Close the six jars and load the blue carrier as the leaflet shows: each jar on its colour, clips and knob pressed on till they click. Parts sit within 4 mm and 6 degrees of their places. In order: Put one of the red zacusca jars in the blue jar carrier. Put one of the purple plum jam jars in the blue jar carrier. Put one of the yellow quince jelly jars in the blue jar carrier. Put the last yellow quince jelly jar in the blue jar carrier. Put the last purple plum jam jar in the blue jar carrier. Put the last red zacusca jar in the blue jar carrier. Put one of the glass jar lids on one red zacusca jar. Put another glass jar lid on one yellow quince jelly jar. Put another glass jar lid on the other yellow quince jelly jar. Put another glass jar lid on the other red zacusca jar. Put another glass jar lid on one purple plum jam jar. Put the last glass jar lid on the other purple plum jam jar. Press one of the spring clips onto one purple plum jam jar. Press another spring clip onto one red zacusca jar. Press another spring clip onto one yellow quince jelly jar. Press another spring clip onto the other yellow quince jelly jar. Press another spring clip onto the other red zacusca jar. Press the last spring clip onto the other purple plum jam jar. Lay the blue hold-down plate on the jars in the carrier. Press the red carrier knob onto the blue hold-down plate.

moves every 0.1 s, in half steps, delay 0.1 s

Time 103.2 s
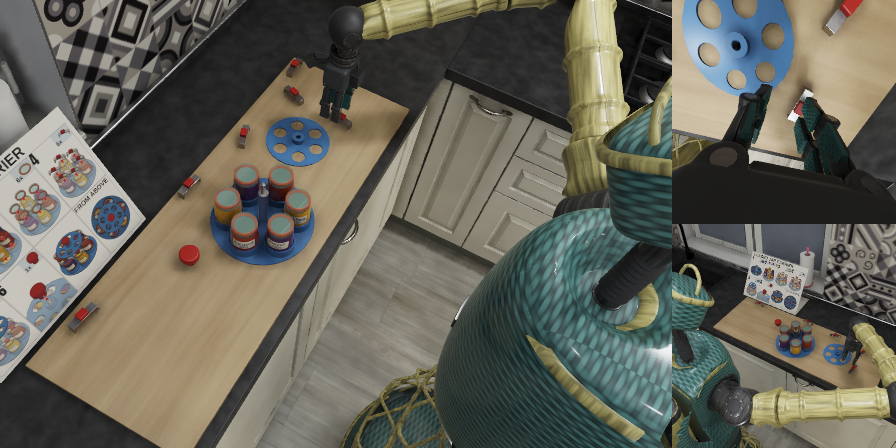C557 R531758501499600499545501589042e646668513

R518518522500524500500
R510512510500516500500
hold
hold
hold
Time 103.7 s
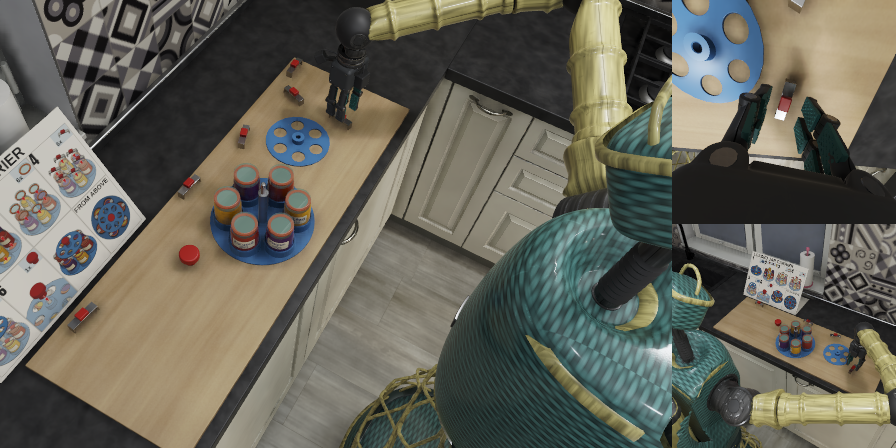C557 R536763507500600499561501579042e651671513

hold
R500514500
R502528501
R502528501
R501518498
R500508497
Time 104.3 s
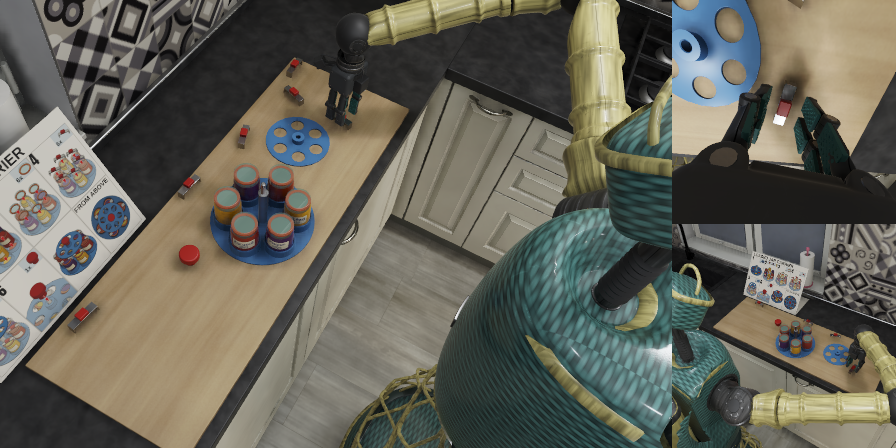C557 R536767507500600499561501579042e650671513

R500502497
hold
R500500500501500498460
R500500500501500498460
R500500497500500500463
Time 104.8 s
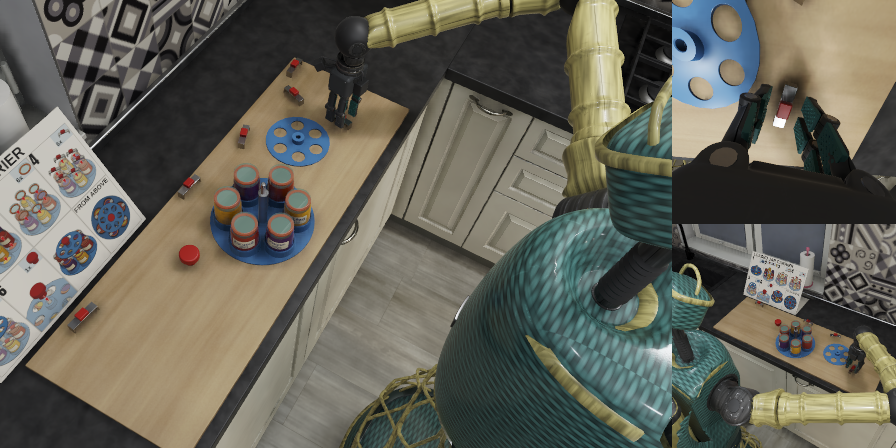C557 R536768507500600500561501579042e649672513

R500498497
hold
R495490496500492500500e502504501
R492480491500482500500
R487476484500474500500
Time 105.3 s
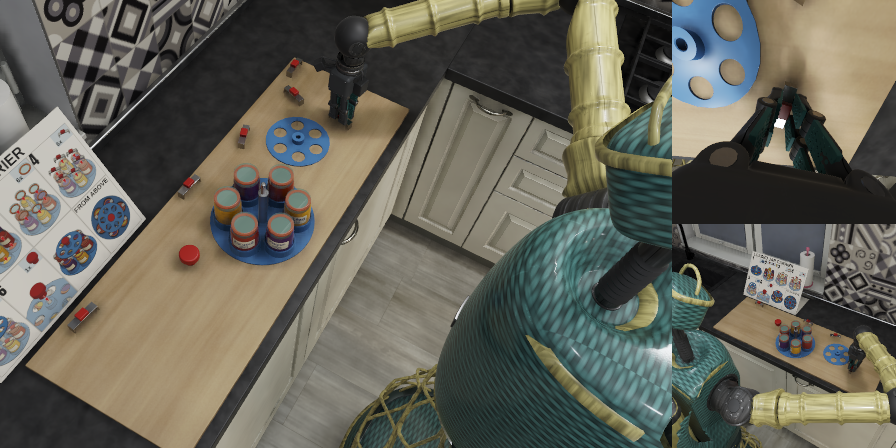C557 R536767507500600500559500580015e649672513

R483474479500468500500
R478472472500464500500
R472472467500464500500
R469470462500464500500e467486497
R464468458500464500500e467486497
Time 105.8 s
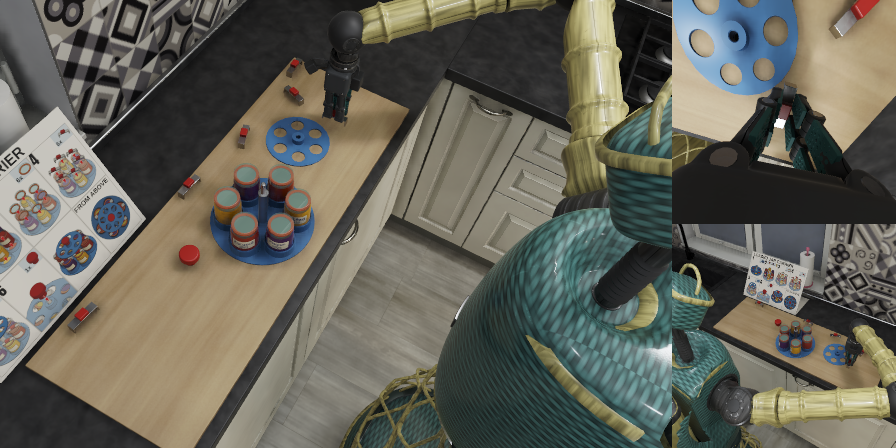C557 R531761501500600500533500594015e645668513

R462468454500464500500e461482494
R459470452500464500500e457478493
R456470449500464500500e452480492
R453470447500464500500e452480492
R453470444500464500500e449480490
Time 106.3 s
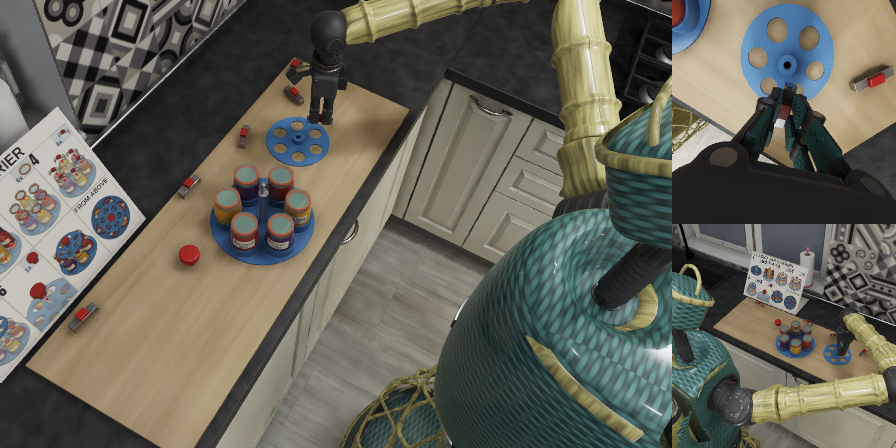C557 R520752489500600500500500600015e634663511

R453472444500464500500e443480488
R451474443499464502500e444482486
R451474443499464502500e444484486
R451476443500466500500e443486485
R451478443500466500500e441486484
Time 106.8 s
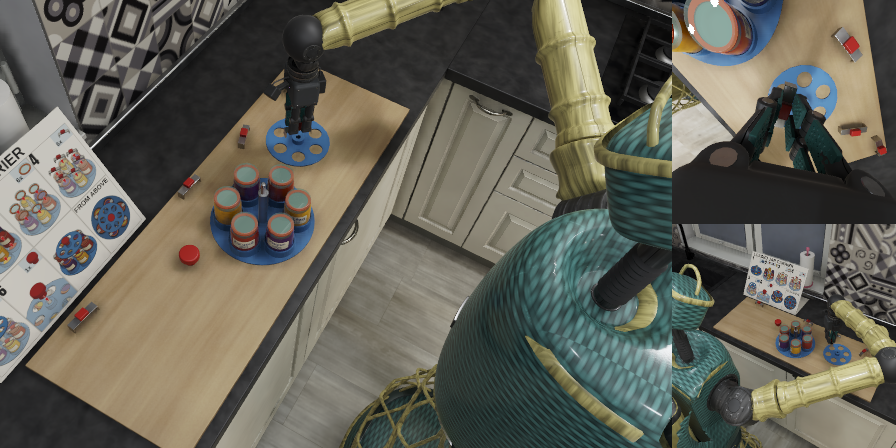C557 R508745474500600500466500594015e619658508

R453482444500464500500e443490482
R454484445499464502500e445492482
R454488448499464502500e447496483
R456490452500464500500e447498483
R461496453500464500500
